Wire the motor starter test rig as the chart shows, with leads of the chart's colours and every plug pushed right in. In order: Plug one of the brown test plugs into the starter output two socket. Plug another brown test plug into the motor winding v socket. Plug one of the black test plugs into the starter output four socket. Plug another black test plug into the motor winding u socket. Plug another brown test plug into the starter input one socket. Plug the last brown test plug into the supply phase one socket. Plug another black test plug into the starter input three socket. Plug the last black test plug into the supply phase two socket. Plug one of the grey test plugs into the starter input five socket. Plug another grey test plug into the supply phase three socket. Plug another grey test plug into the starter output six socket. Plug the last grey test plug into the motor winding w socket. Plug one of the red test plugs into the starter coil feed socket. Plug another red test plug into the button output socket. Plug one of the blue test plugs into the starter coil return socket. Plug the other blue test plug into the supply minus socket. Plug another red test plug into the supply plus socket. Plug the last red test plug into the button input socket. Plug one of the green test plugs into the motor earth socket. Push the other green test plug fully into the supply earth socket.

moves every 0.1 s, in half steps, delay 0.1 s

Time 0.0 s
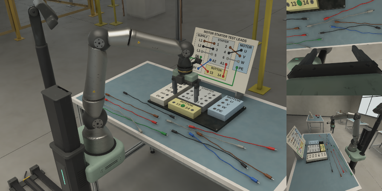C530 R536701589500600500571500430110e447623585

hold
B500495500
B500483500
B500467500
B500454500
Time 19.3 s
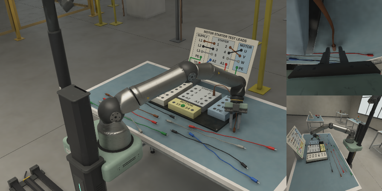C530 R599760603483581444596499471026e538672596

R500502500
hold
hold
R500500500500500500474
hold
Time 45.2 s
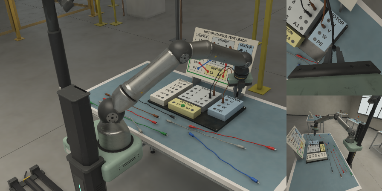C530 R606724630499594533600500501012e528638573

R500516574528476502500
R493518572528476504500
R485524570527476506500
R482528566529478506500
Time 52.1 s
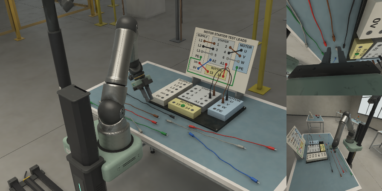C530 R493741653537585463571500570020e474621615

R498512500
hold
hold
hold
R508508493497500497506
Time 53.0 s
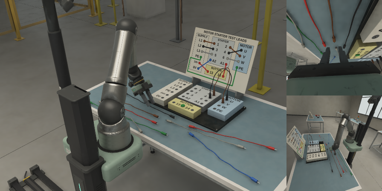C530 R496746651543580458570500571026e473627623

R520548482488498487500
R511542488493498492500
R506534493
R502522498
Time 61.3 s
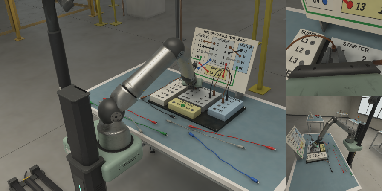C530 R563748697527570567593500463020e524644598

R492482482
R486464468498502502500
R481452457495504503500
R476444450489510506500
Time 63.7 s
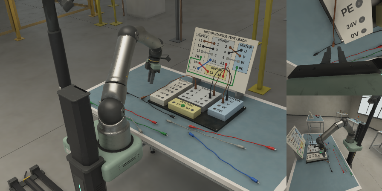C530 R495738700476597491535500406020e475639633

R500522502497510514500
R500510500
R500502500500502502500
hold
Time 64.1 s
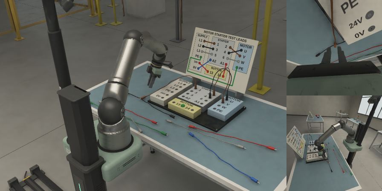C530 R494744700465593490527500404020e479645635

hold
R483510492499502506500
R466524488497506514500
R458540487496510520500
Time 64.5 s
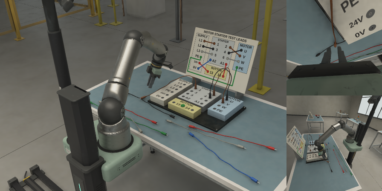C530 R492745700462592490526500403020e480645635

R456552484495510522500
R468552489497506514500
R481546494499502506500
R492532498
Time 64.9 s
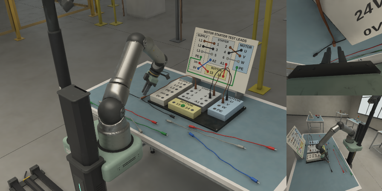C530 R484755697450586490520500402020e482650637

R498520498
R500508500
hold
hold
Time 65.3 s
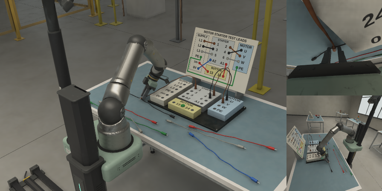C530 R482760696449586490520500402020e483652638

hold
R500500500500500500480
hold
hold
hold
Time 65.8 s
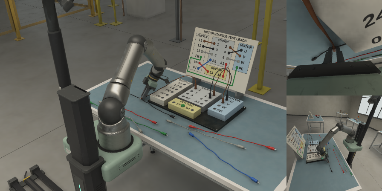C530 R482760697449586490520500402012e483652638

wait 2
R500488500
R502472500500502498500
R504448499503504488500
R506428499505504478500
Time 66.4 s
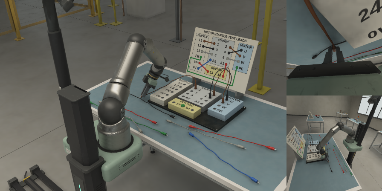C530 R483756697451587491518500402012e483650637

R514416501504506470500
R528418504503508466500
R542426505503508466500
R554440508503508466500
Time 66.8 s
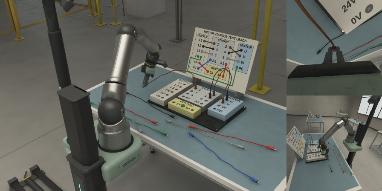C530 R487738697471596496513500401012e473635630

R567458512503508466500
R572470516503508466500
R573478520504508464500
R574482526504508464500e471514518
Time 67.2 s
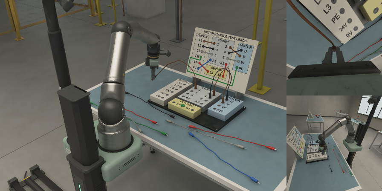C530 R502729700496600500507500400012e467631628

R571484532501508466500
R566486537501508466500
R566492537500508463500
R568500535500508463500
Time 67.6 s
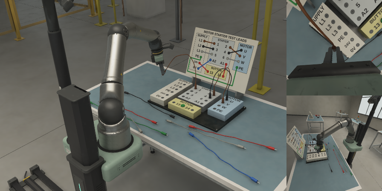C530 R517726707523597500501500400012e462635633

R572510528499508465500
R573516520499508465500
R571522513500508463500
R568530507497508465500
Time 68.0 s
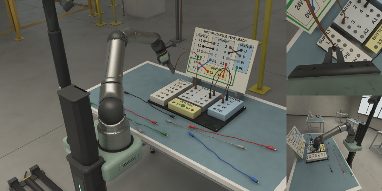C530 R533728712547588497494500400012e459646640

R561536501497508467500
R551542499499508469500
R533542497499504475500
R519538498498502483500
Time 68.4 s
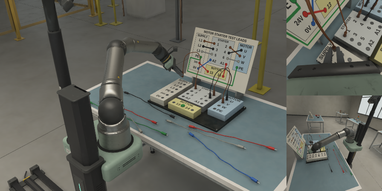C530 R545736713567574493489500401012e457660647

R509528498
R504520499
hold
hold
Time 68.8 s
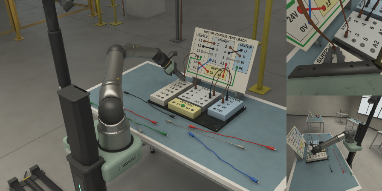C530 R547741712570570492488500401012e455667650

hold
R498508500
R498516502500502498500
R498516502
R500512500
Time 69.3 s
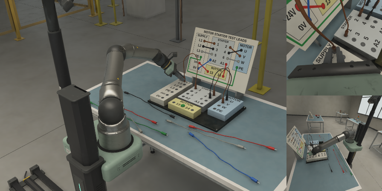C530 R547743712571570491487500401012e455669650

R500512498
R500514500
R500516500
R500520500
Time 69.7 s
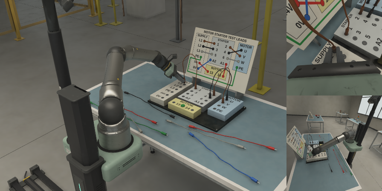C530 R547745713571570491487501401012e455670650

R500520500
R500522500
R500526500
R500524500
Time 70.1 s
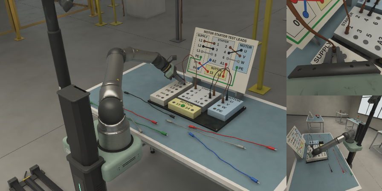C530 R547747713572569491487501401012e455672651

R500522500
hold
R498514500
R498508500
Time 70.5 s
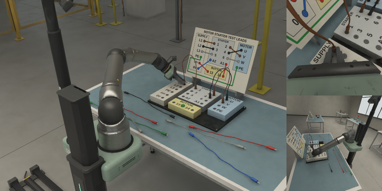C530 R547748713572569491487501401012e455673651

R498506500
hold
hold
R498506500500500502515
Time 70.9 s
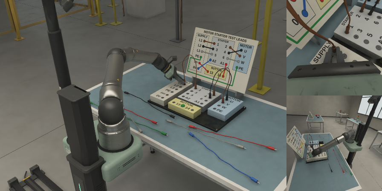C530 R547748713572569491487501401012e455673651

R498506500500500502508
hold
hold
hold
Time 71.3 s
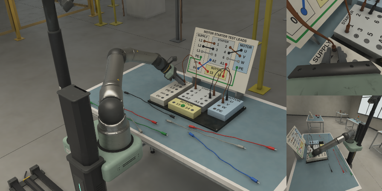C530 R547749713571570491487500401020e455673651

hold
R496494501
R489488502
R479480502500498502500
R471470504501494504500
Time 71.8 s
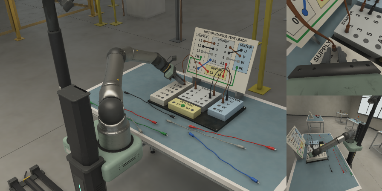C530 R546747713571570491487500401020e454672651

R464464505500484508500
R465464503499474512500
R465464503501470515500
R463464502499468516500
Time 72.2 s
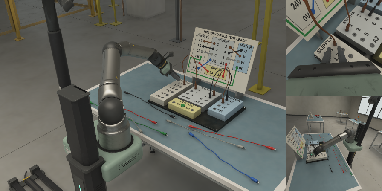C530 R539740713567574499499500400020e450660647

R463464502497466516500
R466464499496466518500
R462468494496466518500
R461472490496466518500
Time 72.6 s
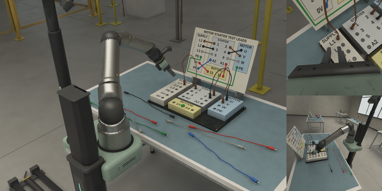C530 R531732714556582514524500403020e453643639

R458478485494466517500
R460484479493466515500
R459492471491466514500
R460498467490466516500
